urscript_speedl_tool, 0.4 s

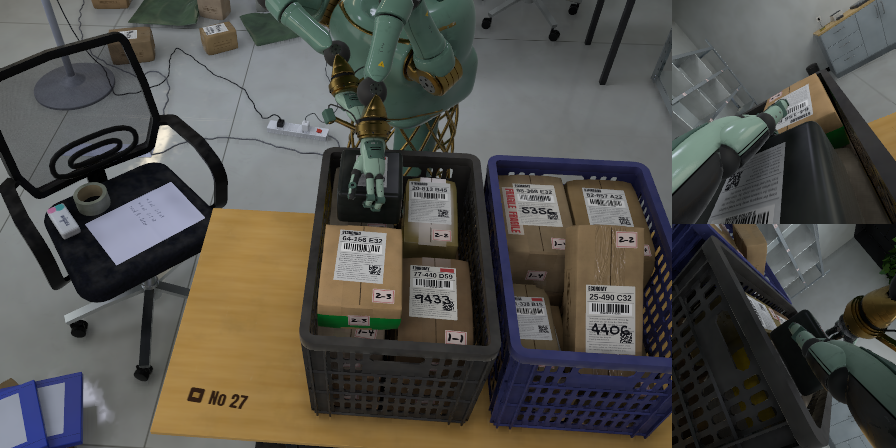R 48 896 1061, 0 94 -34, 35 -31 -88, 23, tips 47 87 62, 22 118 85, 5 128 87. L 51 865 871, -18 95 -25, -28 20 94, 0, tips 54 -80 67, 20 -69 89, 4 -73 94. Camera 1160, 0 73 68, 100 0 0

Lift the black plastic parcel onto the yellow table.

speedl(in_tool([-0.005, 0.006, 0.005, 0.00, 0.00, 0.00]), a=5) # right
rq_move(180) # right
set_thumb([0.000, 0.000, 0.000]) # right
set_index([0.000, 0.000, 0.000]) # right
set_middle([0.001, 0.000, -0.002]) # right
speedl(in_tool([-0.001, 0.008, -0.001, 0.00, 0.00, 0.00]), a=5) # left
rq_move(255) # left
set_thumb([0.000, 0.000, 0.000]) # left
set_index([-0.001, 0.003, 0.000]) # left
set_middle([-0.001, 0.003, -0.003]) # left
